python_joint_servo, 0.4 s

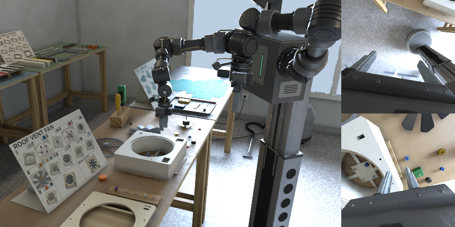R joints 81 38 -109 109 -69 -15 26, 448 -267 120, 1 0 -100, -73 -68 0, 36. L joints 142 46 -121 130 -75 32 -49, 398 316 456, 0 0 -100, -61 -79 0, 110. Torso joints 929. Base. Camera 1057 1299 878, -35 -86 -38, -93 37 3
right.servo_j([1.408, 0.670, -1.900, 1.899, -1.198, -0.263, 0.453])
right.gripper.move(0.036)
left.servo_j([2.483, 0.806, -2.120, 2.270, -1.304, 0.552, -0.863])
left.gripper.move(0.110)
torso.move(0.929)
base.move(0.000, 0.000, 0.000)

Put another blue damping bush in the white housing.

right.servo_j([1.269, 0.723, -1.946, 1.828, -1.058, -0.359, 0.173])
left.servo_j([2.483, 0.808, -2.121, 2.271, -1.305, 0.550, -0.864])
